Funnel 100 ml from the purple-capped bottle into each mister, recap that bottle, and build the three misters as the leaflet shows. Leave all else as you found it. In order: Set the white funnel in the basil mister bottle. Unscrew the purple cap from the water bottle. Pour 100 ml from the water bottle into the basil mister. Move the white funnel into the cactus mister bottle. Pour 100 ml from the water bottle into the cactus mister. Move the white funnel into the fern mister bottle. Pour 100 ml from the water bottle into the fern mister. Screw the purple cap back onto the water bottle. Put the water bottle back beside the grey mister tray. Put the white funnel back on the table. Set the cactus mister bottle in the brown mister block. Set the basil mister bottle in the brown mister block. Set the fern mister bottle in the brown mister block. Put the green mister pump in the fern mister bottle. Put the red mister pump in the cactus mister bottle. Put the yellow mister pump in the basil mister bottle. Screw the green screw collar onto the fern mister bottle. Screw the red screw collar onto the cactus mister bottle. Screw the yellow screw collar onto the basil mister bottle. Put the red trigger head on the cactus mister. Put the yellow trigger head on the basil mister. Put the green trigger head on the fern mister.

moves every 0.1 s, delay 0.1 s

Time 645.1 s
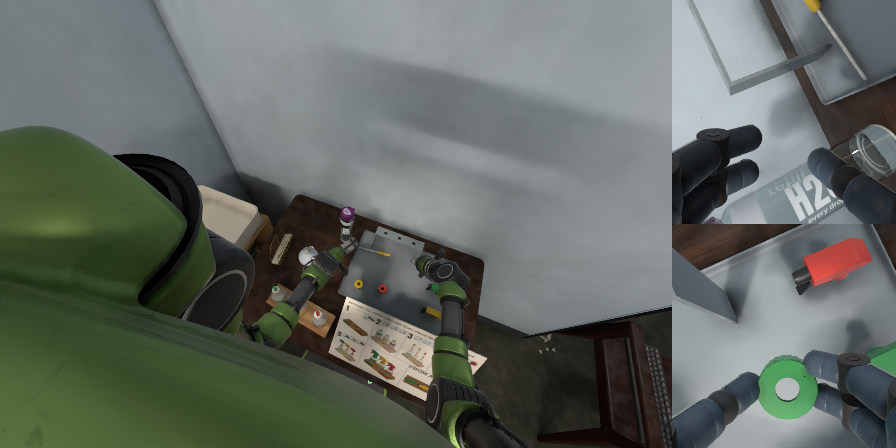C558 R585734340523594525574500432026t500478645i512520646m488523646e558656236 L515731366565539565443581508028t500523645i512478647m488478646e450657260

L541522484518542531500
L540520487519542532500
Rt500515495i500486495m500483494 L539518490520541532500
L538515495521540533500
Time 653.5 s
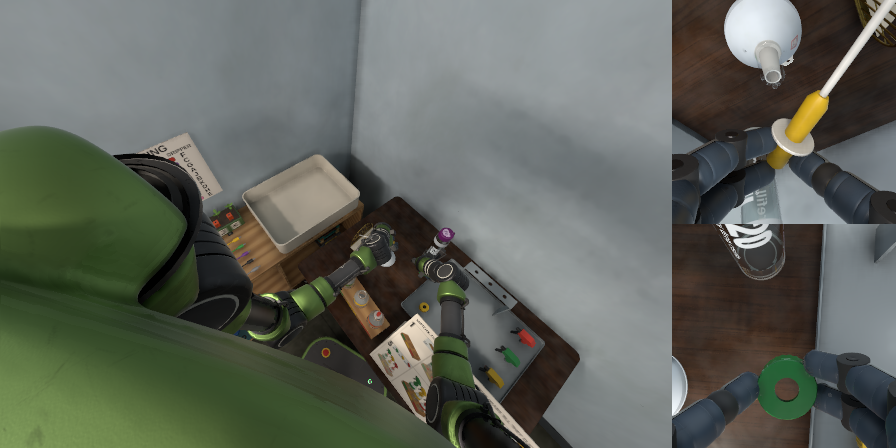C558 R585734340524594525574499432026t500478645i512520646m488522646e560656235 L554719364546586523489479597007t500512646i512488647m488488647e466657280

hold
hold
hold
hold
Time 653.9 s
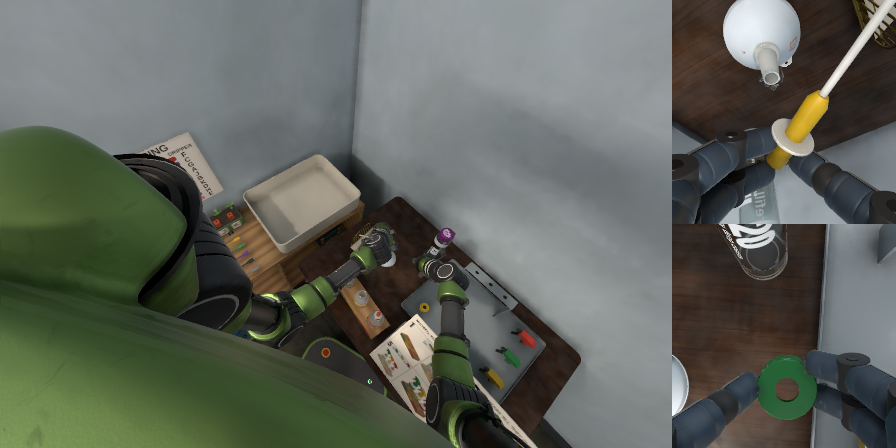C558 R584734340523594525574500432026t500478645i512520646m488522646e558656235 L553719364546586524489479597007t500512646i512488647m488488647e464657279

L499492496499498499500
L500486492498494498500
L498479485498485494500
L493476478499475491500
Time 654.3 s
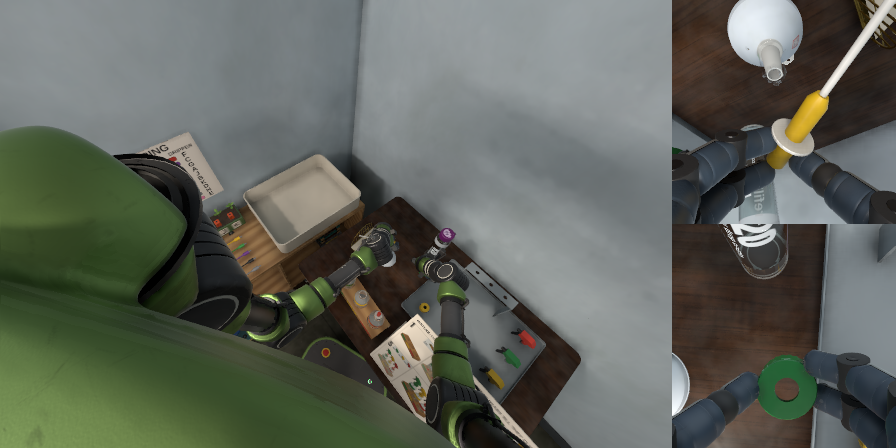C558 R585734340523594525574500432026t500478645i512520646m488522646e558656235 L553716362546585525483481597007t500512646i512488647m488488647e464657278

L488476473502468486500
L485477471506466482500
L483478470511468478500t500496498
L482476470515471474500i500505498m500502499
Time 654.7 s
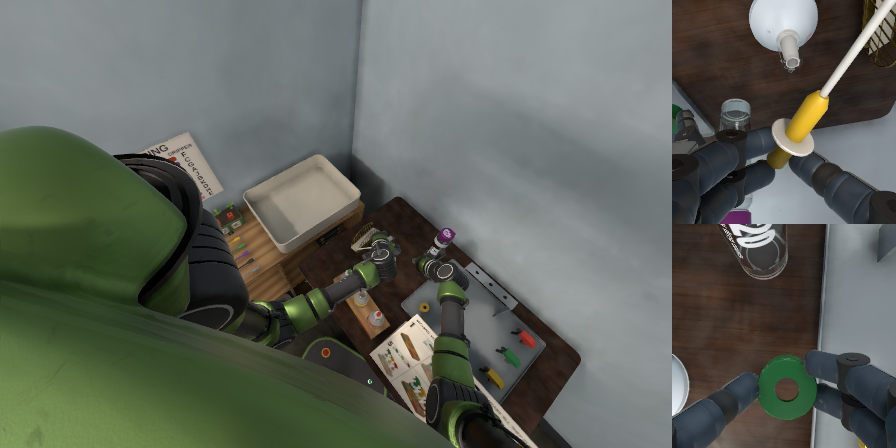C558 R585734340523594525574500432026t500478645i512520646m488522646e558656236 L549709354548575545448483584007t500512646i512488647m488488647e457658273

L481473467517476470500
L480470463519481467500
L477467458519487464500
L474465453519493462500
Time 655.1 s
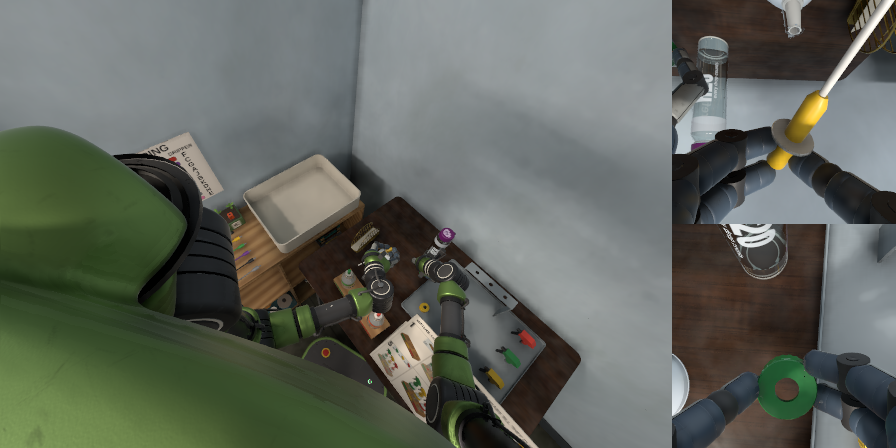C558 R585734340523594525574500432026t500478645i512520646m488522646e558656236 L543699344555547569426490566006t500511645i512488646m488488647e445657269

L470465448518498459500
L465467445516503458500
L460473445512508457500
L456480447509512459500
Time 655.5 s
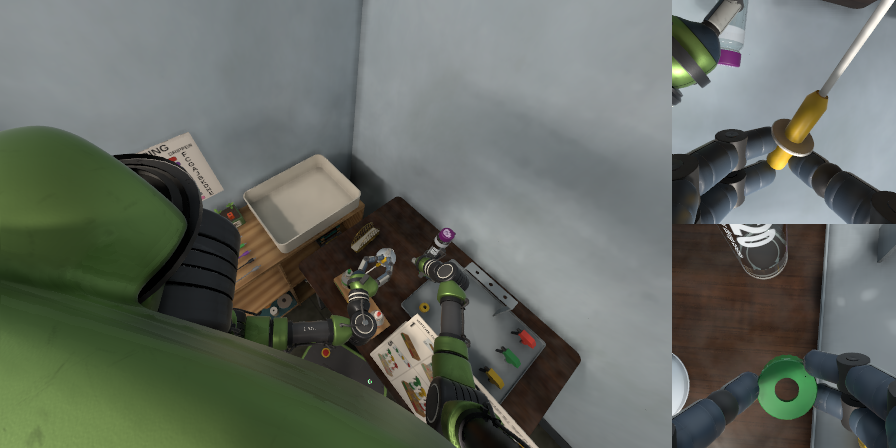C558 R585734340523594525574500432026t500478645i512520646m488522646e558656236 L534688327567507574426511566006t500511645i512488646m488488647e429653272

L457492456505513463500
L462503466503513469500
Rt500514496i500486494 L472511479502510478500
L482514488501506485500
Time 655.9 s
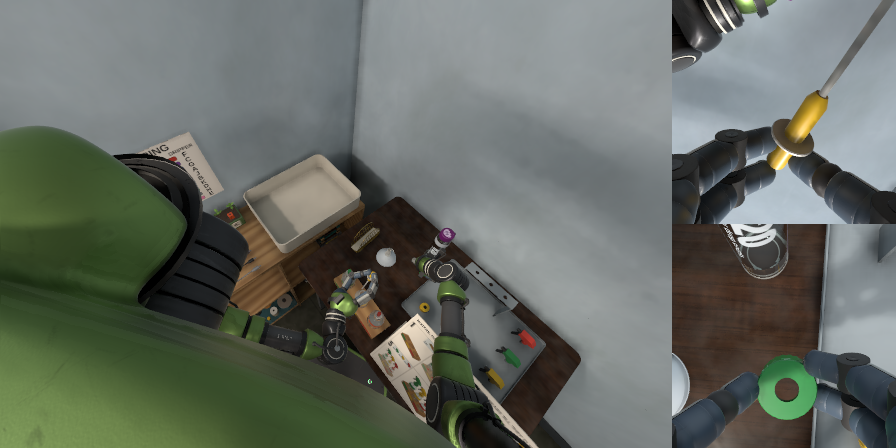C558 R585734340523594525574500432026t500478645i512520645m488522646e559656236 L522686315573478565443532576006t500511645i512488646m488488647e419649280

L491511494501503492500t500497499i500504499m500501500
Rt500516495i500488496
hold
hold
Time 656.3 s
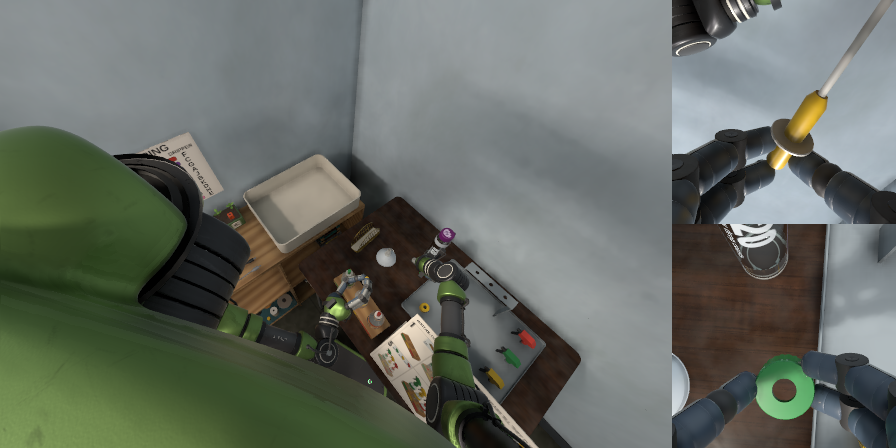C558 R585734340523594525574500432026t500477646i512519645m488521646e558656236 L520689314573472563447535577007t500511645i512488647m488488647e419650281

hold
L501504499501500499500
L502509499
L502518498502500498500
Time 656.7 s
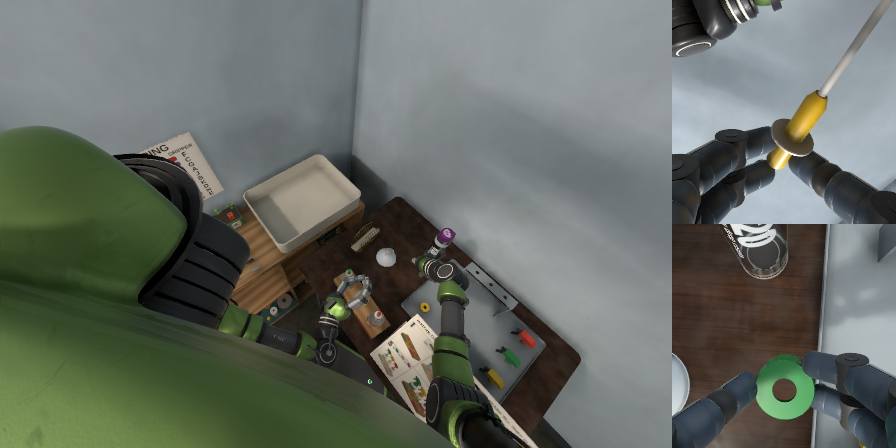C558 R585734340523594525574500432026t500477646i512519645m488521646e559656236 L520690314573471562447535578007t500511645i512488647m488488647e421650281

L502526498502500498500
L502534498502500498500
L501540499
L501543499
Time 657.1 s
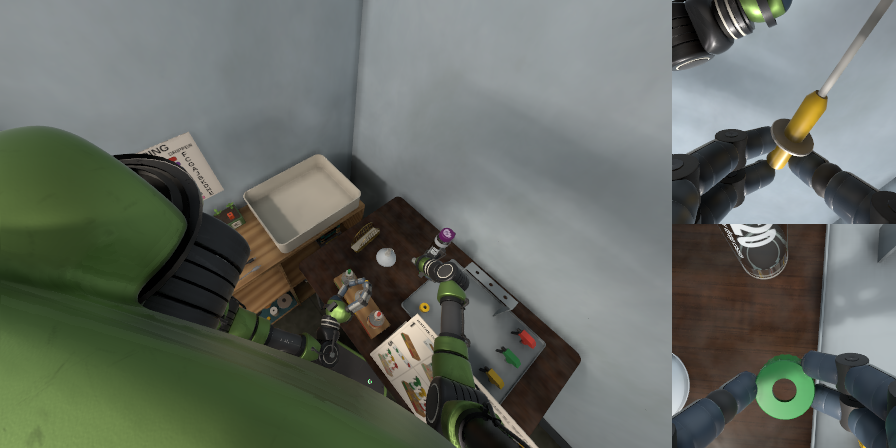C558 R585734340523594525574500432026t500477646i512519645m488521646e559656236 L521700314572468562448534578007t500511645i512488647m488488647e428653279

L500544499
L500540499i500505498m500502499
L499535499t500496499i500506498
L500529499
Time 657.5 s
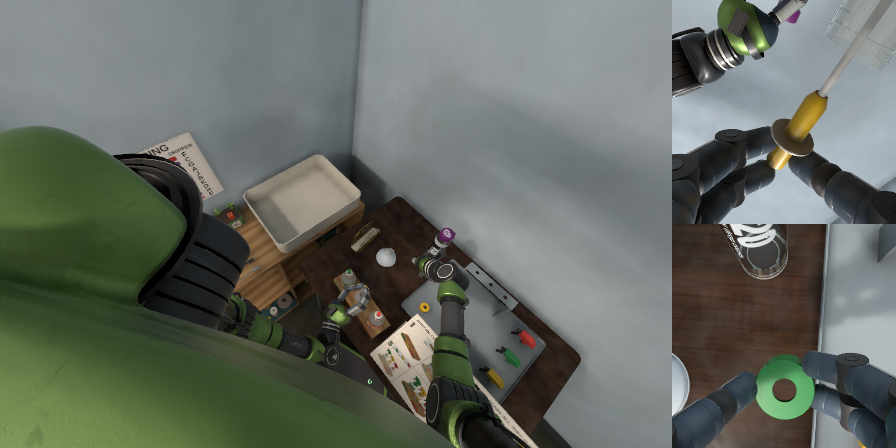C558 R585734340523594525574500432026t500477646i512519645m488521646e558656236 L521712314572468561448534579007t500511645i512488647m488488647e436655277

L500525499
L500522500i500505499
L499520500t500497499m500501500
L500516500i500504498
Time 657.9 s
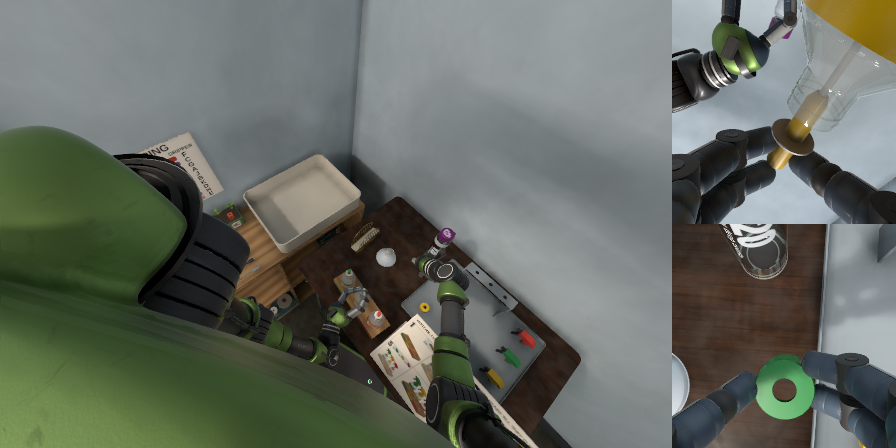C558 R585734340523594525574500432026t500477646i512519645m488521646e558656236 L521720314572468561448534578006t500512646i512488647m488488647e446657275

L500512499t500498499i500503498
L500507499t500499500i500501500m500501500
Rt500517494m500485495 Lt500501500i500499500m500499500
Lt500502500i500498500m500498500
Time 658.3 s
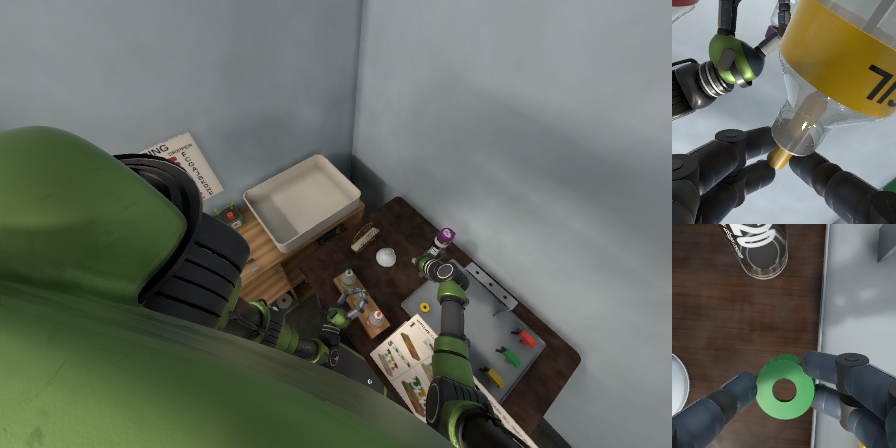C558 R585734340523594525574500432026t500477646i512519645m488521646e558656236 L520724314572468562448534578008t500512646i512487647m488488647e453658273

Lt500503500i500497500m500496500
Lt500504500i500496500m500495500
Lt500507500i500494500m500495500
Lt500505500i500496500
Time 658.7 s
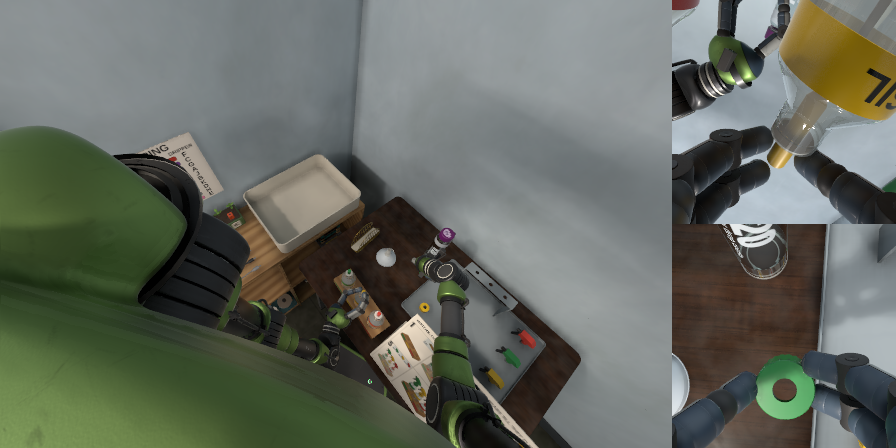C558 R585734340523594525574500432026t500477645i512519645m488521646e558656236 L521724314572468562448534578015t500516646i512484647m488484647e454658273

hold
hold
hold
hold
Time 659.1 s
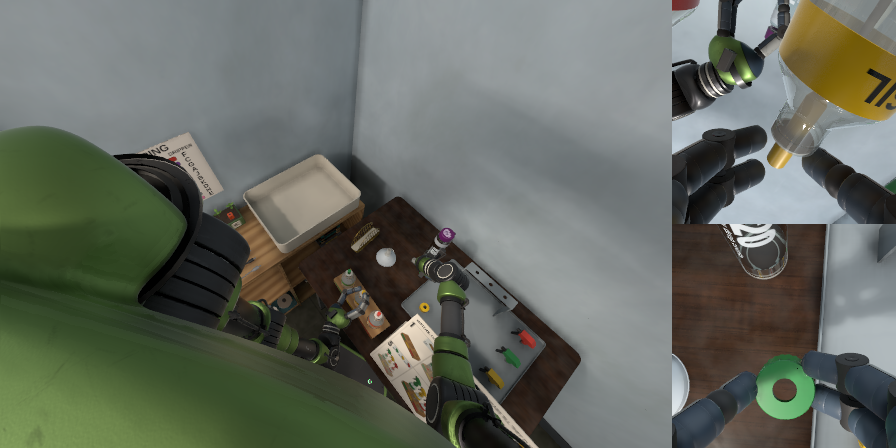C558 R585734340523594525574500432026t500477645i512519645m488521646e558656236 L521724314572468562448534578022t500520646i512481647m488481647e453658273

R499491500500499500500 L495501495
R495481501500497500500 L490502491t500503500i500497500m500497500
R484467504499492500500 L484503487t500512500i500489500m500488500
R471457506499486500500 L479504488499498499500t500520500i500481500m500480500
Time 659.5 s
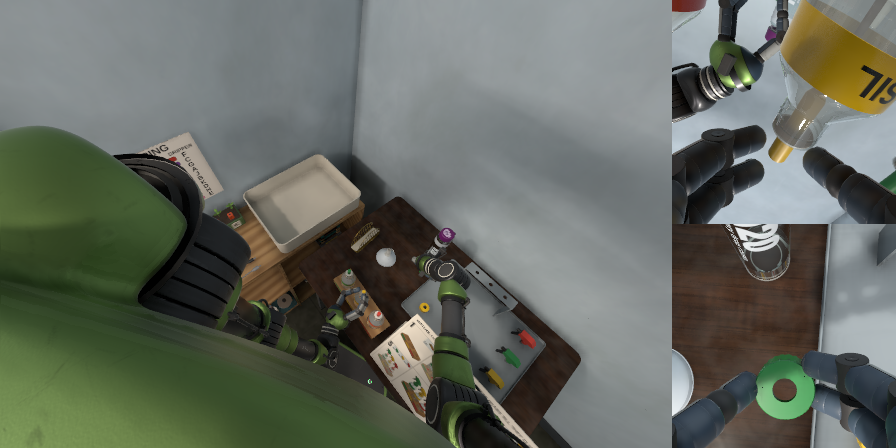C558 R583729341522594526576500435026t500477645i512519645m488521646e558656235 L518724312572468562448534578028t500523646i512478647m488478647e453658274

R454453506498480500500 L470507497494492498500t500519500i500481500m500481500
R439454505498476500500t500520492i500487496m500483494 L460512510487484495500i500487499
R429459502498473500500t500523491i500485495m500481493 L449518524479475492500
R423464499498472500500t500525490i500483494m500479492 L440522533473468488500
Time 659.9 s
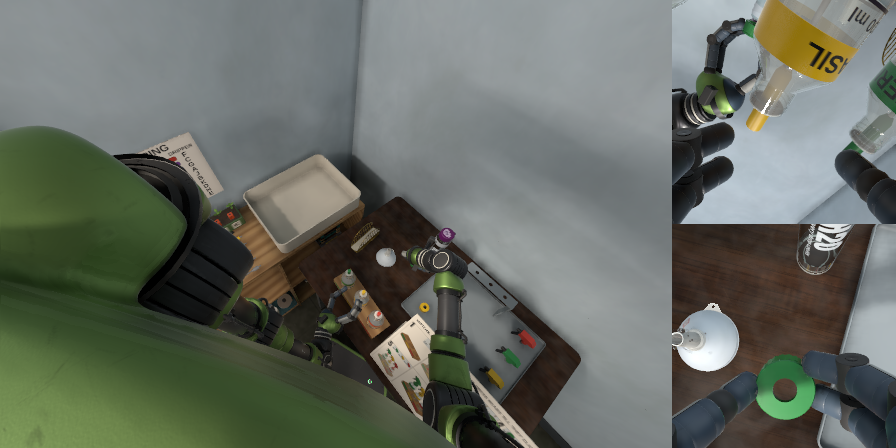C558 R567715343517594529589498454026t500478645i512519645m488522646e556656234 L507728314562473574440545566065t500542646i512460647m488460647e449657276

R420470494498471501500 L436524535470464484500i500499500
R418474490498470501500t500524490 L435525533470463480500
R418478485498469501500 L438525528471462477500
R418482481498468500500 L441523523473461475500
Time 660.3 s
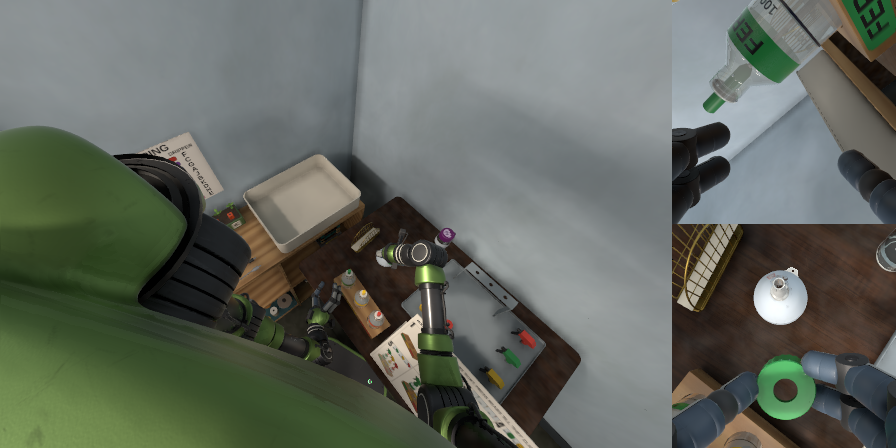C558 R542707340507595530599498484026t500478645i512519645m488522646e553656234 L486736325524493597434572522066t500542646i512459647m488459647e438656276

R422489477498468500500 L446522517475461474500
R427498475498469500500 L450520513477460473500
R441510475499473501500 L456518510480460472500
R456520478499478501500 L461516507482459471500
